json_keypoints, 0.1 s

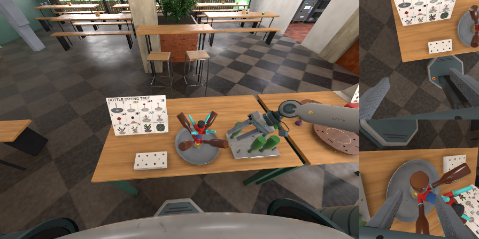R 459 -330 261, 7 59 -80, 21 78 59, 68. L 446 357 724, 0 0 -100, 0 -100 0, 128. Base. Camera 129 -7 819, 64 -4 -77, -7 -100 0
{"right": {"points": [450.7, -401.5, 357.4, 449.7, -364.8, 235.0, 467.8, -296.0, 287.3]}, "left": {"points": [446.1, 356.9, 843.9, 446.1, 282.8, 723.9, 445.9, 430.8, 723.8]}, "base": [0.0, 0.0, 0.000]}

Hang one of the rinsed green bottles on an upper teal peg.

{"right": {"points": [499.2, -436.4, 398.2, 475.8, -401.9, 277.0, 515.3, -334.6, 322.0]}, "left": {"points": [447.6, 357.0, 843.4, 447.5, 282.9, 723.5, 447.3, 430.9, 723.3]}}
